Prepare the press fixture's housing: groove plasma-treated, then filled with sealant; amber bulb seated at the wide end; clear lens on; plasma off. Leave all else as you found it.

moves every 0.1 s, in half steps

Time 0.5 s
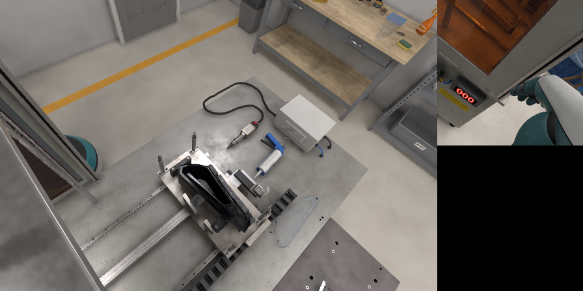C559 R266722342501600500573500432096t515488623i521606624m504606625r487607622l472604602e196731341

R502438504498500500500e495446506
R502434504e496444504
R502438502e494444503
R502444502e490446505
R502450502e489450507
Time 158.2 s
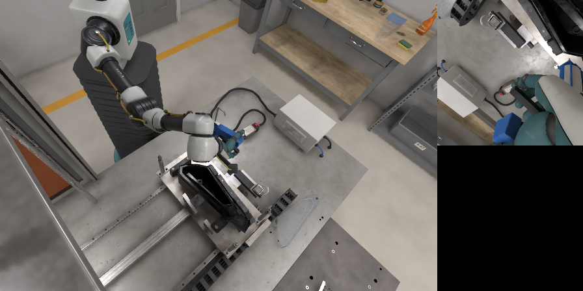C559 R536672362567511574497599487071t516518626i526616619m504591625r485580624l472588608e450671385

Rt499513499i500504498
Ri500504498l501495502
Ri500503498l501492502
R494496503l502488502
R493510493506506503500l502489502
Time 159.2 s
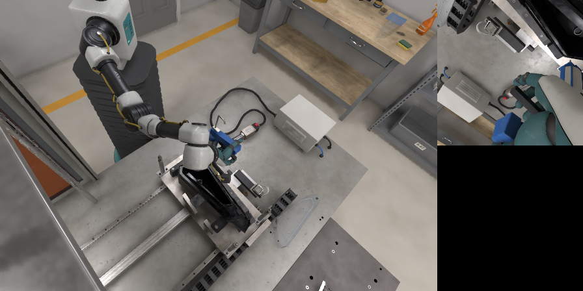C559 R536681358572508569497600491074t516518626i526621616m504591625r485579624l472587609e445677383

R495512506
hold
R494494503
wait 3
R495494506
R497496506
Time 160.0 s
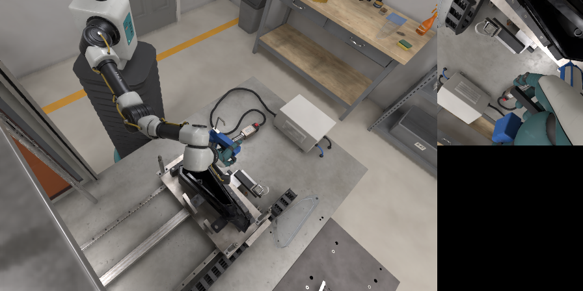C559 R536682358572509569497600491074t516518626i526621616m504591625r485579624l472587609e445678383

hold
R495496506
hold
hold
hold
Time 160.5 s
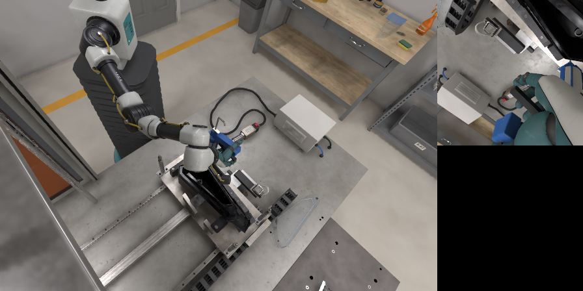C559 R536683358572509569497600491074t516518626i526621616m504591625r485579624l472587609e445678383

R494496503502502502500
R494500503500502500500
R494504503
R494504503
R495504506
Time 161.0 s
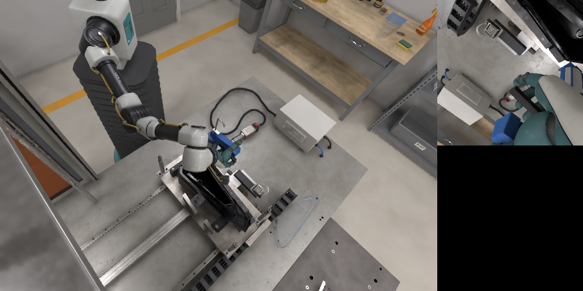C559 R536684358572508569499599490074t517517626i526621616m504591625r486578624l472586609e443679383

R495502506
hold
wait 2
Ri496495503l501500500
Ri496487506l502500499
Ri498487505l502500499
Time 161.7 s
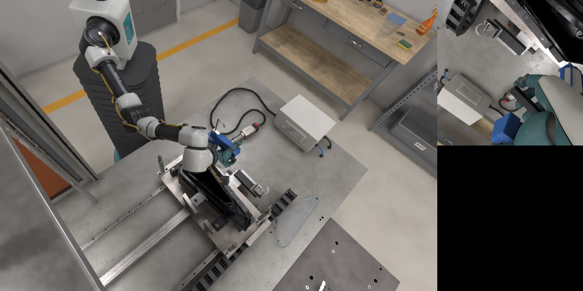C559 R536685358572508568498600490072t517517626i523615619m504591625r486578624l472587609e443679383

Ri502487505
R496496504500500502500i503486504l501497500
Ri501487503l501496501
Ri500486502l500495502
Ri500486502
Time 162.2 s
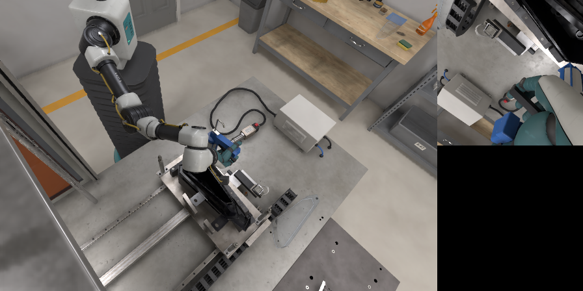C559 R536685358572508568498599490062t516516626i525596625m504591625r486577624l472586609e443679383

Ri500486501l499495502
Rt500515499i500487501r500492499
R495494506
hold
hold
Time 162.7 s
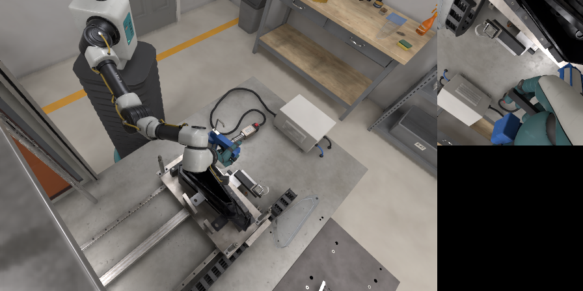C559 R536685358572508568498599490059t516515626i525587626m504591625r486575624l471585610e443680383

Ri499500501l502504498
Ri502514498l504505497
Ri502514498l504505497
Rt500514499i503513497r500492499l503502499
Rt499512499i504513496r501489499l500498501
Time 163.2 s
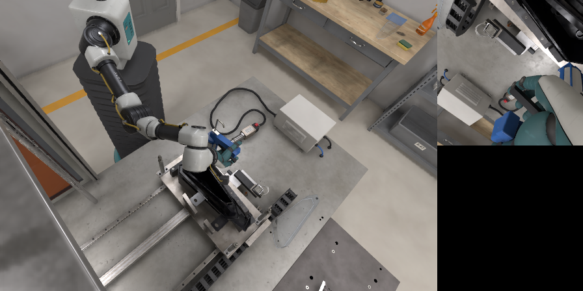C559 R536685358572508568498599490067t516517627i527606623m504591625r485579624l473589608e443679383

Ri504513495l500496502
Ri502513494
Ri500508496l500495502
hold
hold
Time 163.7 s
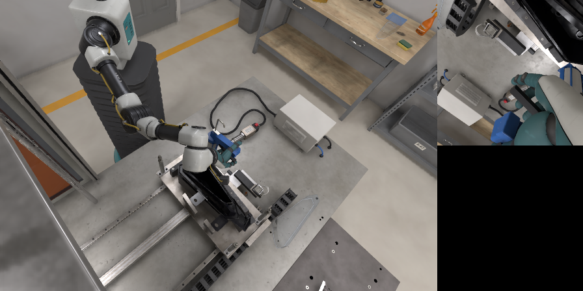C559 R536685358572508568498599490075t516517627i530621617m504591625r486579624l471588609e443680383

R496492504l501499500
R496488504l501501499
R496484504l501502499
R495484506t499514499l501500499
R495484506t500515499l502496500
